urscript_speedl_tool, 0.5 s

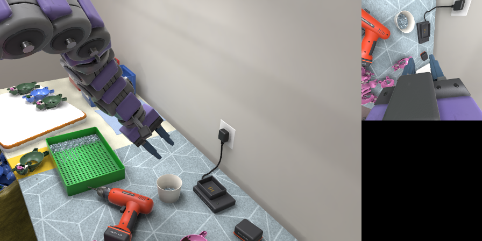R -26 543 776, 55 81 19, 64 -56 53, 40. Base. Camera 797, 2 51 86, 100 -4 0

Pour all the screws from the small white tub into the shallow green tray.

speedl(in_tool([0.150, -0.078, 0.156, 0.33, 0.04, 1.23]), a=5)
rq_move(147)
set_base([0.000, 0.000, 0.000])
